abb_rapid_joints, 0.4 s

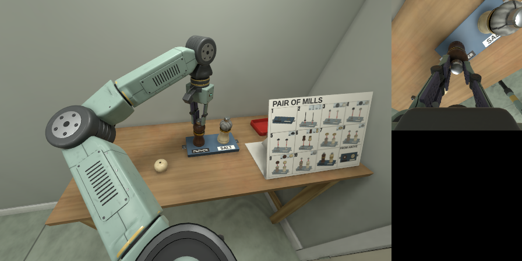R joints -42 107 67 102 67 108 155, 663 -97 1018, 0 0 -100, -67 -74 0, 25. Torso joints 601. Base. Head -9 41. Camera 239 -13 1339, 74 -12 -66, -16 -99 0
MoveAbsJ [-41.7,106.9,66.5,101.6,67.5,108.2,155.4], vmax, fine, tool0;
g_MoveTo 24.7;
Set_torso [601.2];
Set_base [0.0,0.0,0.0];
Set_head [-9.2,41.3];

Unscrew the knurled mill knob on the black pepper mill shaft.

MoveAbsJ [-41.7,107.0,66.5,101.5,67.5,108.2,155.3], vmax, fine, tool0;
g_MoveTo 16.4;
Set_base [-0.1,0.0,0.0];
Set_head [-9.1,41.3];
